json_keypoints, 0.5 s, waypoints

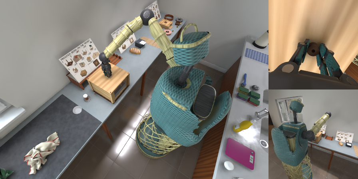R 722 -27 250, -1 -1 -100, -100 3 1, 33. Base. Camera 65 565 1237, 28 -48 -83, -85 -52 2
{"arm": {"points": [722.3, -25.7, 370.1, 748.2, -27.8, 249.9, 694.8, -26.1, 250.2]}, "base": [0.0, 0.0, 0.000]}

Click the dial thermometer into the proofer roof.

{"arm": {"points": [722.0, -25.2, 369.8, 756.9, -27.6, 249.6, 685.3, -25.3, 250.1]}}
